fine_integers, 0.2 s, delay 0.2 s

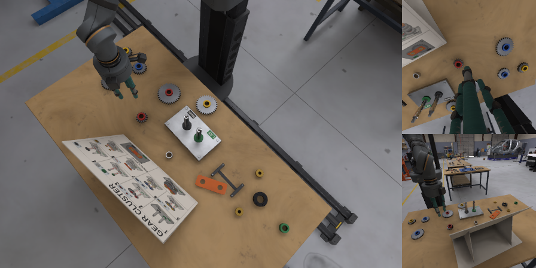R 608 182 173, -1 -1 -100, 38 -93 0, 46. Base. Camera 721 664 953, -24 -22 -94, -74 68 3
60826,18192,17313,30763,6062,-172,4575,0,0,0

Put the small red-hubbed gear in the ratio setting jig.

61351,21658,9189,30655,6992,4,4581,0,1,0
